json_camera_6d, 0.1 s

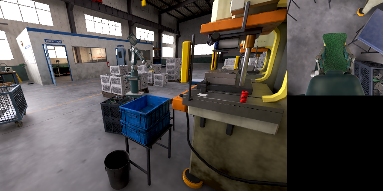R 156 -497 2284, 71 71 5, -22 29 -93, 43. Base. Camera 1174, -4 -96 -29
{"arm": {"position": [0.156, -0.497, 2.284], "rotation": [0.673, -0.648, -0.357, -0.220, 0.286, -0.933], "gripper": 0.043}, "base": [0.000, 0.000, 0.000]}

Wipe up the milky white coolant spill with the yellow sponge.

{"arm": {"position": [0.156, -0.497, 2.283], "rotation": [0.672, -0.649, -0.357, -0.220, 0.286, -0.933], "gripper": 0.042}, "base": [-0.023, -0.003, 0.024]}
